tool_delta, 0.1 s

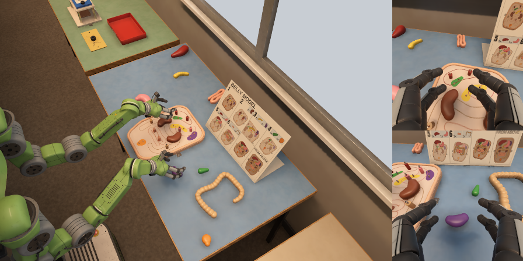R -101 1228 744, 61 64 47, 61 0 -79, 80, tips 18 -48 146, 18 48 147, -18 48 147, -18 -48 147. L -146 1175 1044, 61 59 54, 66 1 -75, 56, tips 18 36 147, 18 -36 147, -18 -30 147, -18 30 147. Base. Camera 1316, 0 79 61, 100 0 0

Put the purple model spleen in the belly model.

R491498521501500499506t500497500i500504500m500504500r500496500 L500500500500500500501t500500500i500499500m500500500r500500500 B500500500
